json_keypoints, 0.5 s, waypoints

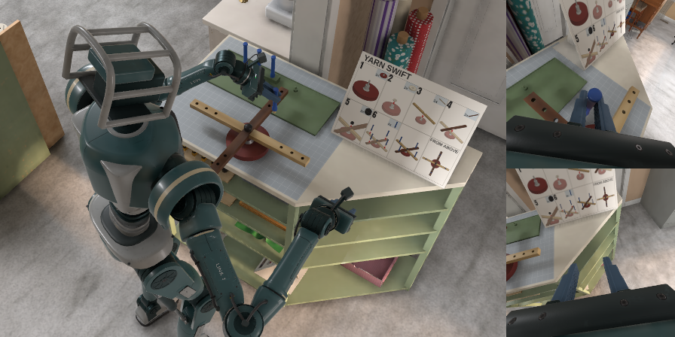R 422 -394 219, 74 20 -64, 27 -96 1, 42. L 554 57 188, 57 -53 -63, -68 -73 0, 13. Base. Camera -309 -918 1598, 36 46 -81, 79 -61 1
{"right": {"points": [333.9, -418.3, 295.7, 414.1, -364.2, 218.4, 430.9, -423.7, 218.8]}, "left": {"points": [486.6, 120.4, 264.3, 543.1, 45.0, 188.2, 565.8, 69.1, 188.3]}, "base": [0.0, 0.0, 0.000]}

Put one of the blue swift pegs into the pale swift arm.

{"right": {"points": [333.3, -418.0, 295.8, 414.0, -363.9, 218.9, 430.8, -423.4, 219.5]}, "left": {"points": [462.1, 11.4, 269.4, 507.5, -70.8, 193.2, 531.5, -52.0, 193.4]}}
